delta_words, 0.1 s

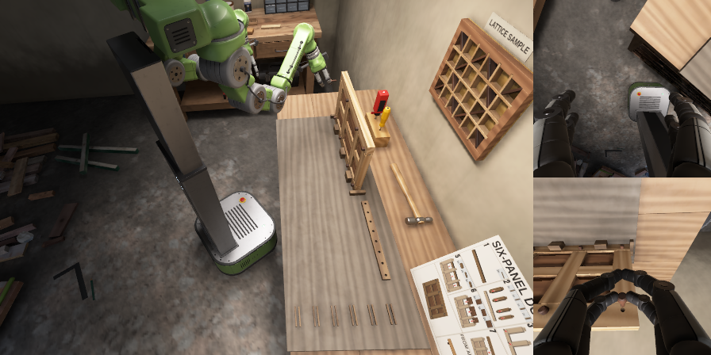R 225 729 1136, 44 90 0, -1 1 100, 0, tips 18 -5 146, 18 6 146, -18 12 146, -18 -13 146. L -165 759 1342, 0 100 0, 58 0 -81, 126, tips 18 74 147, 18 -74 147, -18 -74 147, -18 74 147. Base. Camera 989, -6 78 62, 100 8 0

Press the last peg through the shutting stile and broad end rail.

R right 1 down 1 open 1t500512494i500482490m500483492r500518492 L right 0 tipaway 0 B500500500
